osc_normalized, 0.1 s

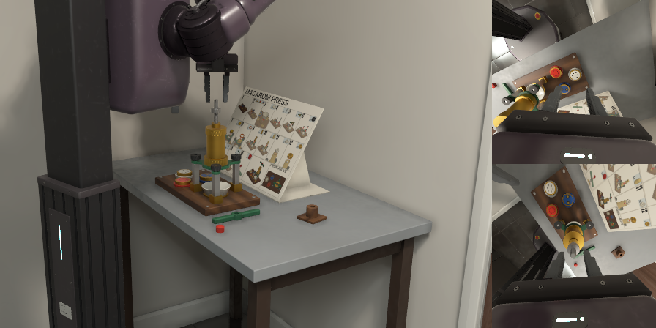R 350 -2 306, 0 0 -100, 74 -67 0, 37. L 387 201 243, -1 0 -100, 72 70 -1, 47. Base. Camera -910 -1163 630, 74 61 -29, 64 -76 2

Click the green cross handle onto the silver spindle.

[-0.033, -0.059, 0.001, -0.002, -0.001, 0.117, 0.17, -0.003, 0.000, 0.001, 0.000, 0.000, 0.000, 0.14, 0.000, 0.000, 0.000]
